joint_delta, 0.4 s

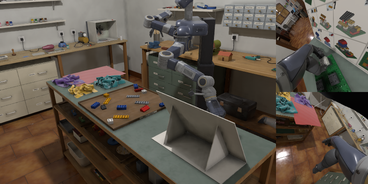R joints 16 112 76 100 -79 -116 -110, 302 -498 311, 0 0 -100, 100 0 0, 96, tips 15 -12 123, 21 106 124, 4 106 125, -13 107 122, -28 104 102. L joints 71 82 101 61 -70 -43 -29, -53 792 56, 0 0 -100, 40 -91 0, 26, tips 15 -26 124, 23 -67 125, 7 -67 125, -10 -43 56, -22 -42 51. Torso joints 612. Base. Camera 171 1853 707, 14 -91 -39, -99 -13 -5

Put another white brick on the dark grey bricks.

Rt500500500 L504494501491505504496486t503473490i498514496m499514495r500500500l501501501 B500500500
